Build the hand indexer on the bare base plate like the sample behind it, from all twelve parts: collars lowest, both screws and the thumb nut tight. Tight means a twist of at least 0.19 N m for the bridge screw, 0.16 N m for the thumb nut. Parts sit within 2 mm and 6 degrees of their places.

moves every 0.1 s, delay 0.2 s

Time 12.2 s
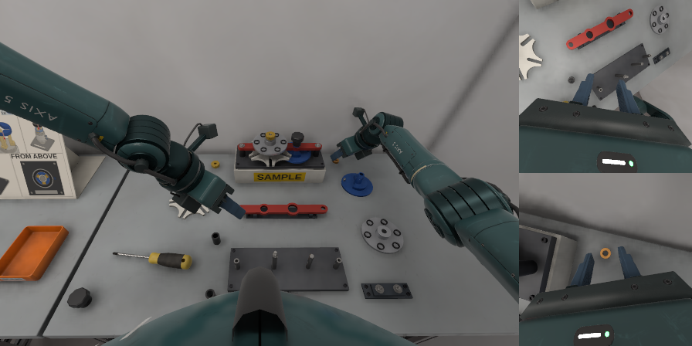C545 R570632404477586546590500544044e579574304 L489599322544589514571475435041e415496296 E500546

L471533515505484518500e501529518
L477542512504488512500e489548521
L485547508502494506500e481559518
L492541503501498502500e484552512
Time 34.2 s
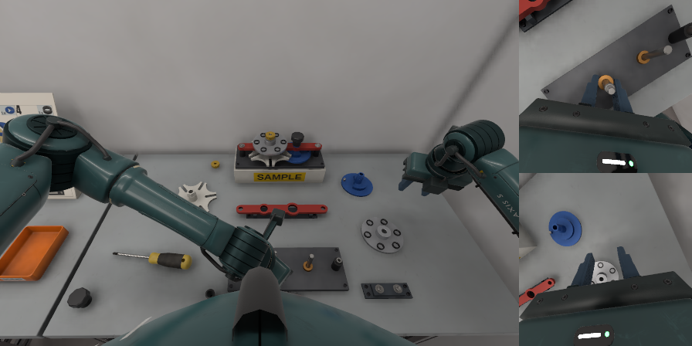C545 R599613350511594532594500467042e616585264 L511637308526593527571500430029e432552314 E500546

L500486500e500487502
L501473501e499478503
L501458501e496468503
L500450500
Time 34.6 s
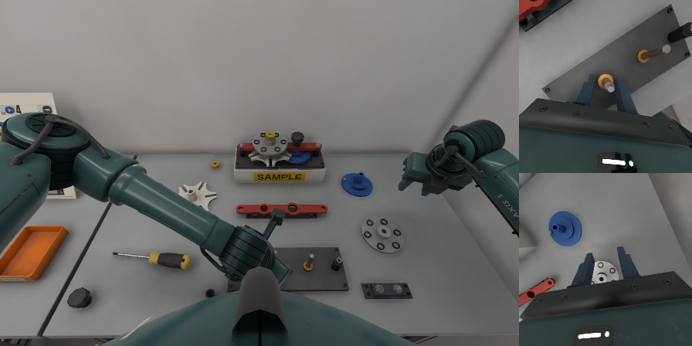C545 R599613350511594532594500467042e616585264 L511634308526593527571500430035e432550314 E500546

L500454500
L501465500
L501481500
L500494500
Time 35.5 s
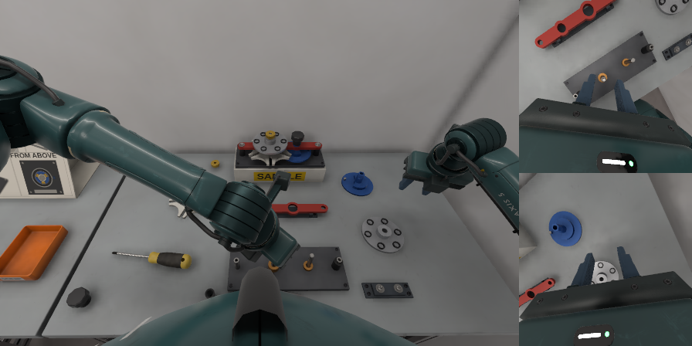C545 R599613350511594532594500467042e616584264 L511611308526593527571500430035e429534315 E500546

B476500503
hold
hold
hold
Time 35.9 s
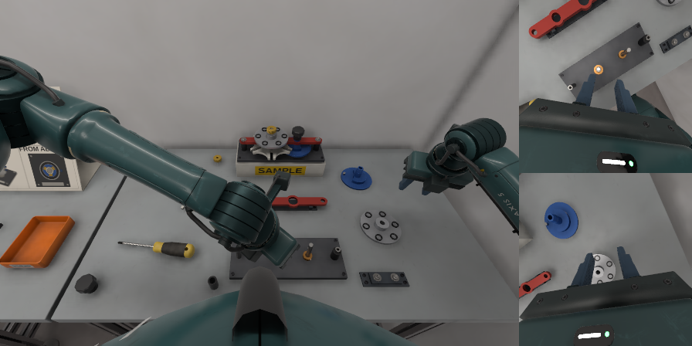C545 R599612350511594532594500467042e616585265 L511610309526593527571501430035e429534315 E500546

hold
hold
hold
hold
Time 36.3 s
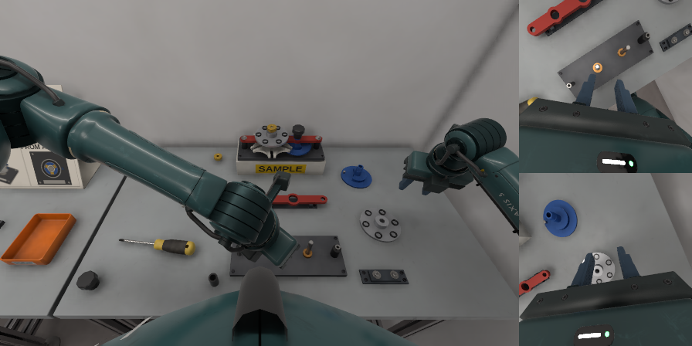C545 R599613349511594532594500467042e616584264 L511611308526593527571500430035e429534314 E500546

R495502511498506501500 L487506498499497501506
R489504522496512503500e484500529 L473511495498493502500
R482506534495518505500e479491544 L459517494496489502500
R480507542494523505500e475483551 L450521493495486503500
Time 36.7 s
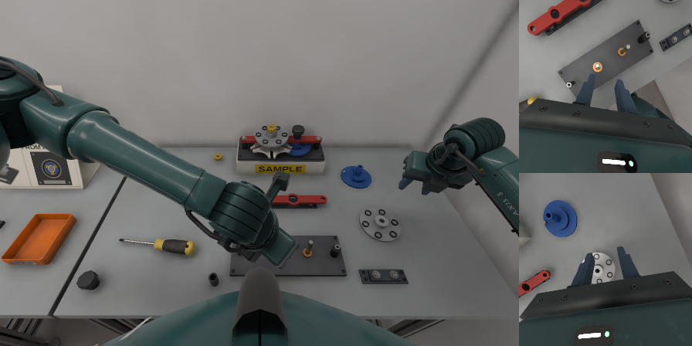C545 R598613351512595531593500464042e614585266 L509611308525593527572501431039e427534314 E500546

R478507546493526505500e467479555 L446524491495485503500
R477507546493526506500e462475554 L448523491496486503500
R479506540494523505500 L464520494497490502500
R483505534495521505500 L480517497498495502500
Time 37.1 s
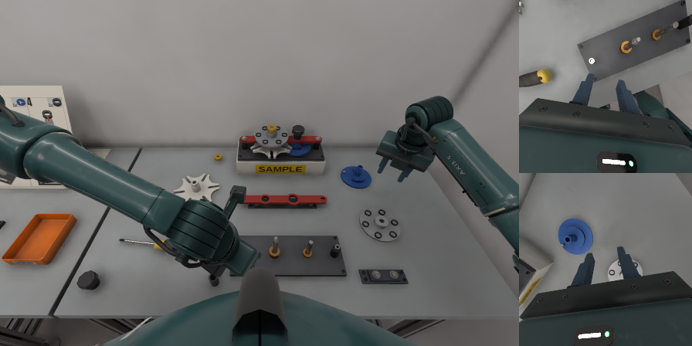C545 R590616367512598518578502437042e604579286 L490619305517595525583500445041e413539310 E500546

R486507528496518504500 L491514498499498501500
R490512520497511502500 L495509499500499501500
R493515513499505501500 L497505500
R497512506 L499502500
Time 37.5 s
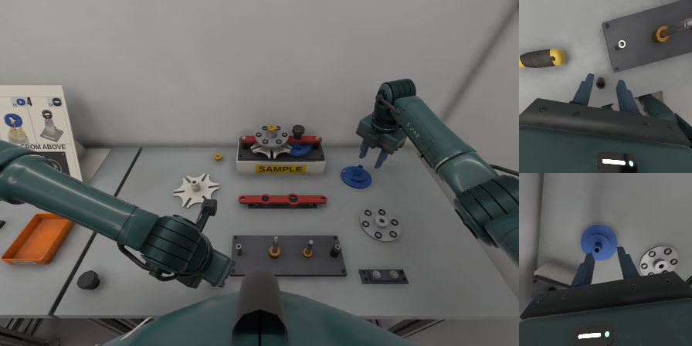C545 R583618382508599506555500417042e587569303 L479627303512596523588500453041e405543306 E500546

R499506503
hold
hold
hold
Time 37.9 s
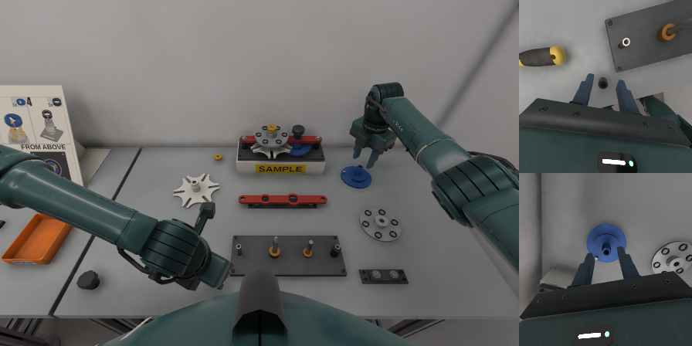C545 R581622385508600504552500414042e580566307 L479628303512596524589501454041e405544305 E500546

R501501500
hold
hold
hold
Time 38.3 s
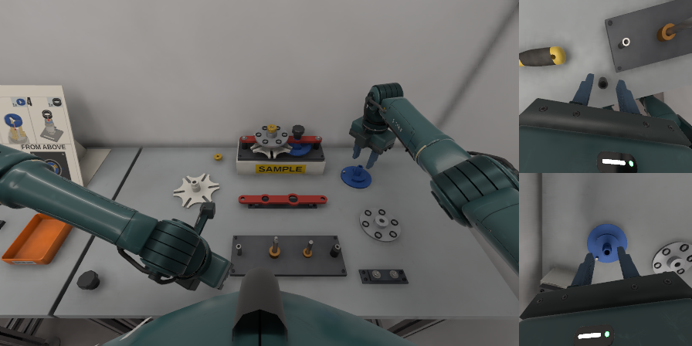C545 R581623385508600505552500414042e580566307 L479628303512596524589501454041e405544305 E500546

L497508497
L495515494e500508499
L496519495
L499518498
L500514499
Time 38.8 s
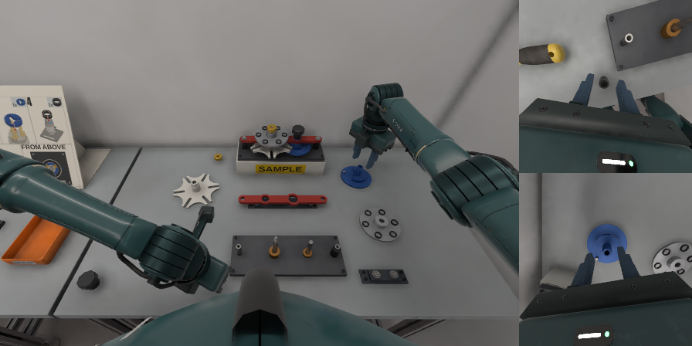C545 R581623385508600505552500414042e580566307 L478631302512596524589501454041e405545305 E500546

L499509499
L499504500
hold
hold
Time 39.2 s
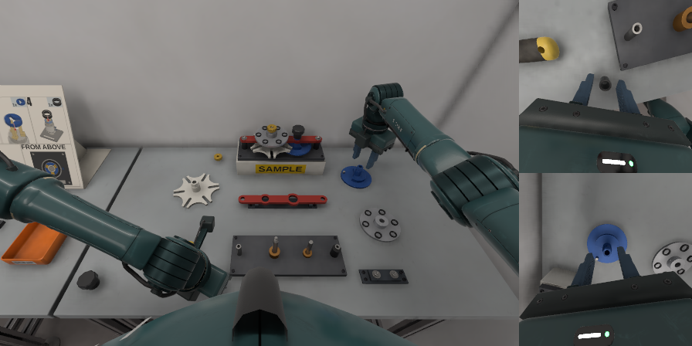C545 R581623385508600505552500415042e580566307 L477637302512596524589500454041e406549305 E500546

L500500500500499500460
L500500500500499500460
L500500500500500500463
hold
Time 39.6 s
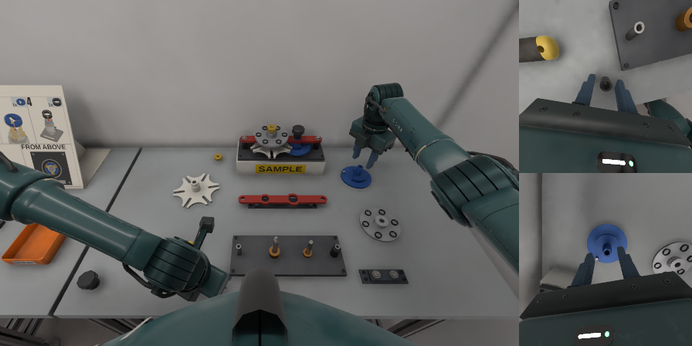C545 R581623385508600505552500414042e580566307 L477637302512596524589500454032e406550305 E500546

hold
hold
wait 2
L501489501
L503478503
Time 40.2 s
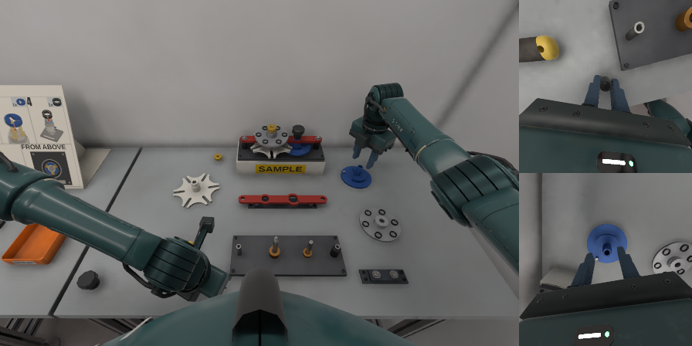C545 R581623385508600505552500414042e580566307 L477637302512596524589500454019e406550305 E500546

L511471512500499500500e506479506
L520470522500498500500e515476511
L526472530500497500500e521477513
L527477531500497500500
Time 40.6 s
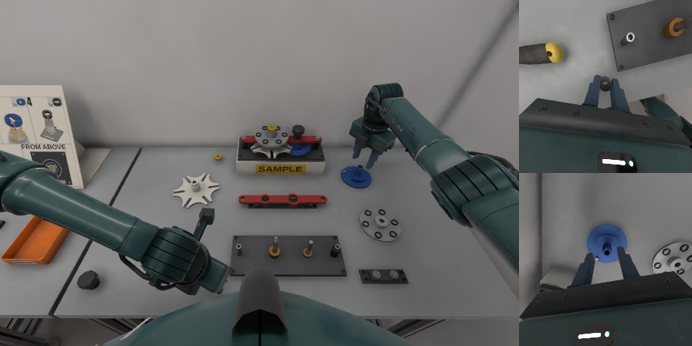C545 R581623385508600505552500414042e580566307 L479630304512596524589500454019e406545306 E500546

L521488524500497500500
L514498515
L507503507
L503502504500500499500
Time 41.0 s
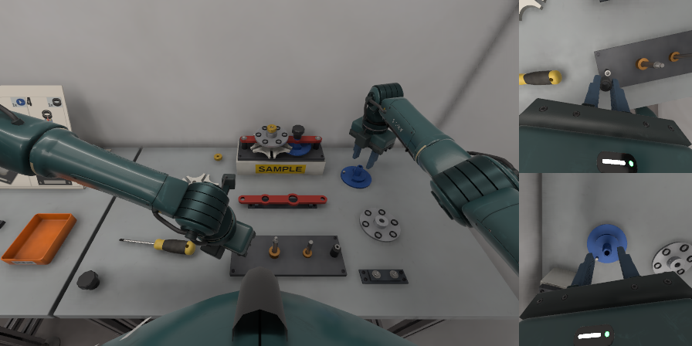C545 R581623385508600505552500414042e580566307 L489621315510596524591501458019e415538310 E500546

hold
hold
hold
hold
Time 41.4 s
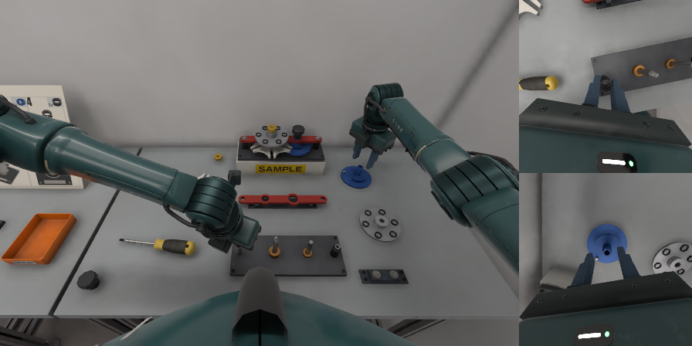C545 R581623385508600505552500414042e580566307 L491622317511596524591500459019e416539311 E500546

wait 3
L499506499
L499511499
L499512499
L500509500
L500505500
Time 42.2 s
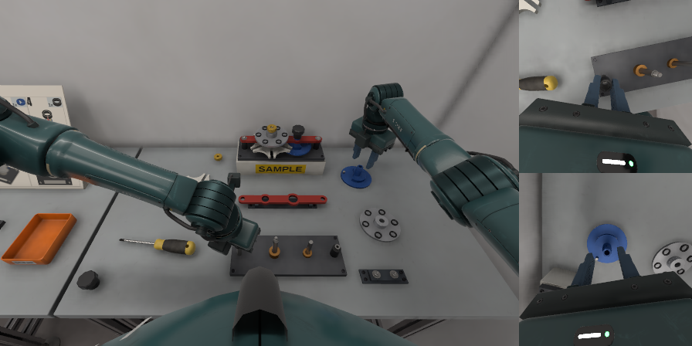C545 R581623385508600505552500415042e580566307 L491624317511596524591500459019e416540311 E500546

hold
hold
L500508500
L500517500
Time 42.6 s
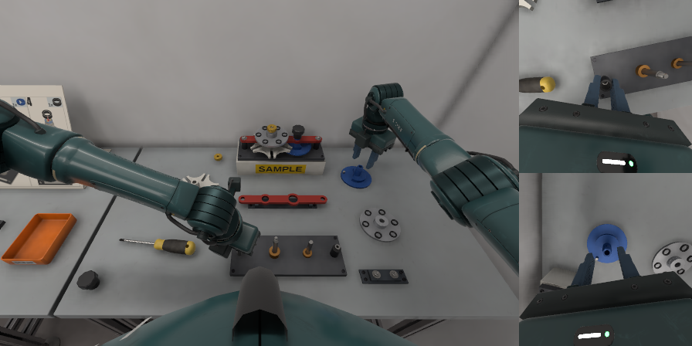C545 R581623385508600505552500415042e580566307 L491626317511596524591500459019e416542311 E500546

L499519499e505509501
L499516500e505506501
L500511500e503507500
L500507499
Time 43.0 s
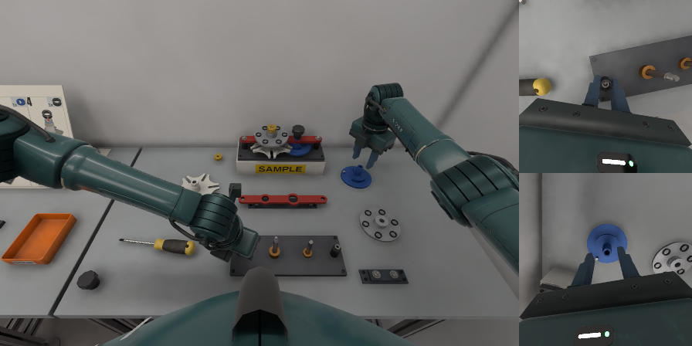C545 R581623385508600505552500415042e580566307 L491631317511596524591500459019e417545311 E500546

L500503500
hold
hold
R500511500 L499501500500500501511
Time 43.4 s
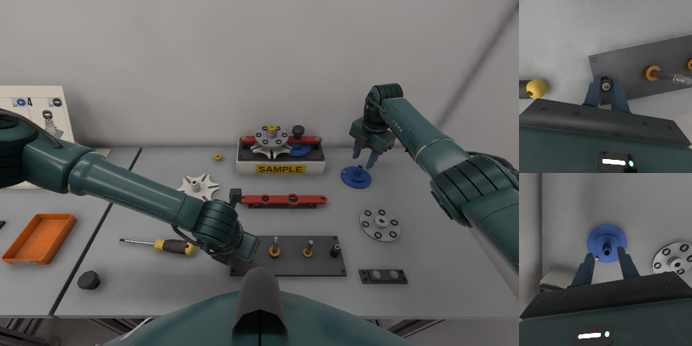C545 R581623385508600505552500414042e580566307 L491635317511596524591500459019e418547311 E500546

R499521500 L500500500
R499526499 L500500500
R500523500 L500497500
R500518499 L500488500
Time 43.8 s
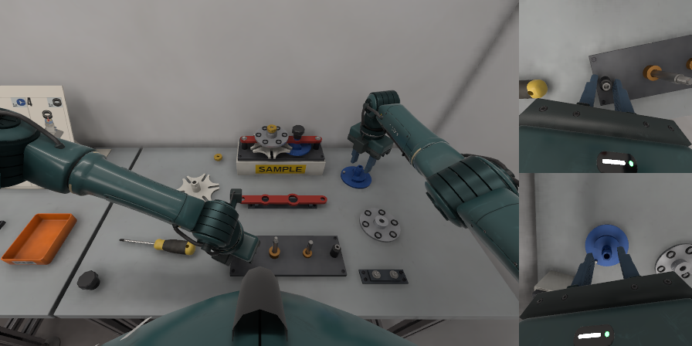C545 R581628385508600504552500414042e578566307 L491635317510596524591501459030e418547311 E500546

R500511500500500500460 L500478500
R500506500500500500460 L501473500
R500501501500500500460 L500475500
L500484500e498488500
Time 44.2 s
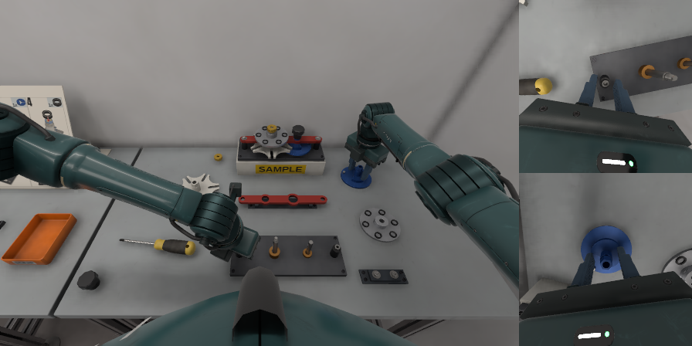C545 R581635385507600504552500414042e574566309 L491629317510596524591501459030e417545311 E500546

R500501500500500500460 Le498494500
hold
hold
hold
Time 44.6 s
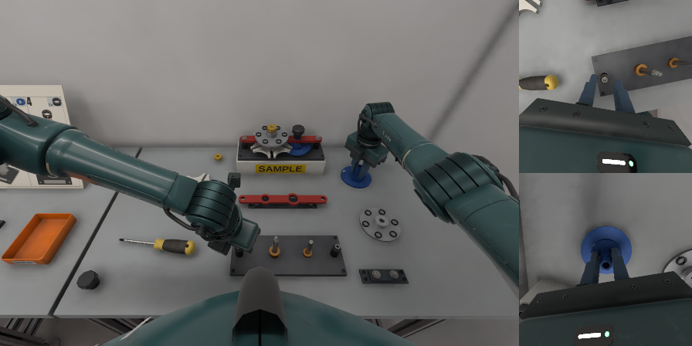C545 R581635385508600504552500414020e574566309 L491623317510596524591501459030e416540311 E500546

hold
R499489500 L499488503
R498478498500499500500 L495477508500499499518
R495473493500494500500 L485479522501494499500e485483492
R491477487499487500500 L474491536501488499500
